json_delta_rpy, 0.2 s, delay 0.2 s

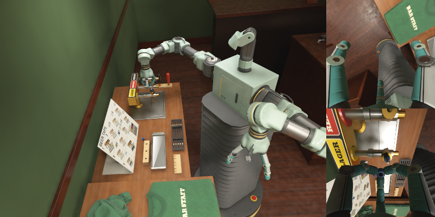R 313 -561 270, 0 0 -100, -50 87 0, 14, tips 0 -15 132, 13 7 132, -13 7 132. L 334 358 450, 0 0 -100, 84 -54 0, 142, tips 0 82 147, 71 -41 147, -71 -41 147. Base. Camera 849 687 1204, -35 -68 -65, -86 51 -8

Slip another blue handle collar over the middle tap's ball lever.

{"right": {"position": {"x": -21.6, "y": -27.1, "z": -1.2}, "grip": 0.00}, "left": {"position": {"x": 0.0, "y": -0.4, "z": 0.1}}}
